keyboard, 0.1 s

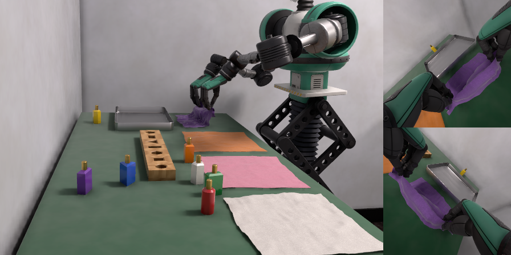R 53 302 1678, 4 100 -3, -89 3 -45, 0, tips 15 43 125, 22 55 127, 4 51 127, -12 47 122, -28 49 109. L 86 280 1504, 0 100 4, 100 0 1, 0, tips 13 -41 124, 22 -49 125, 2 -48 126, -12 -47 122, -28 -50 109. Base. Camera 370, 1 24 97, 100 -5 0

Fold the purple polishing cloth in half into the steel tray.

R> d3 f3 w1 L> d6 f5 w1
